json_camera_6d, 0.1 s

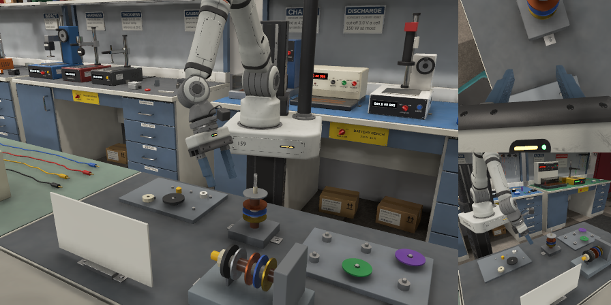R -19 63 949, 31 95 2, -69 24 -68, 63. Base. Camera 466, 0 -95 -32
{"arm": {"position": [-0.019, 0.063, 0.949], "rotation": [0.655, -0.198, -0.729, -0.688, 0.244, -0.684], "gripper": 0.063}, "base": [0.000, 0.000, 0.000]}

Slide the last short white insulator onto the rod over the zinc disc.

{"arm": {"position": [-0.046, 0.073, 0.992], "rotation": [0.694, -0.212, -0.688, -0.639, 0.258, -0.725], "gripper": 0.063}, "base": [0.000, 0.000, 0.000]}
